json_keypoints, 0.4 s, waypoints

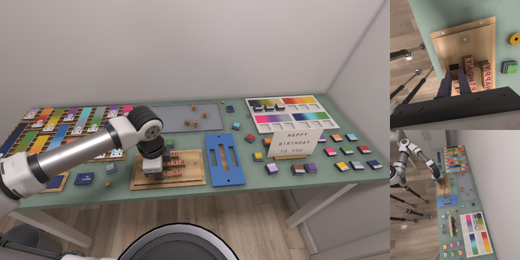R 556 31 47, 0 0 -100, 99 -13 0, 16. Base. Head -13 48. Camera 247 -17 570, 65 -15 -74, -22 -98 0
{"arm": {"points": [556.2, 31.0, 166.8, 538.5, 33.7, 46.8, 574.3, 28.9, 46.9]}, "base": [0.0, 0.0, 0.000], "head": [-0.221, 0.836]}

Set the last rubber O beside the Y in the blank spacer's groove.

{"arm": {"points": [556.3, 28.8, 158.9, 542.2, 31.1, 38.9, 571.1, 27.2, 39.0]}, "base": [-0.2, -0.1, 0.000]}
